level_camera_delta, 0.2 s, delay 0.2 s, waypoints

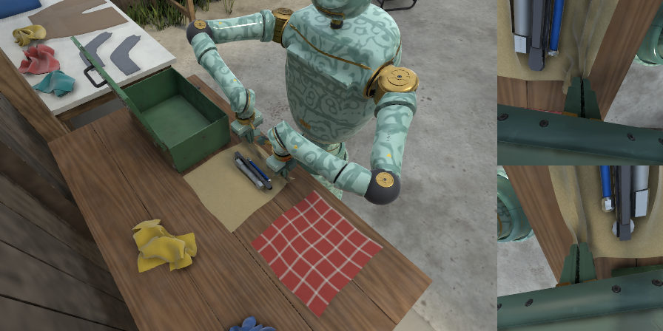R -10 806 717, 11 99 8, -77 13 -62, 2. L 110 809 559, 11 99 8, 77 -14 62, 2. Base. Camera 863, -2 81 59, 100 2 0

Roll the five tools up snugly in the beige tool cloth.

R500500500499500501498 L500501499500500499498 B500501500
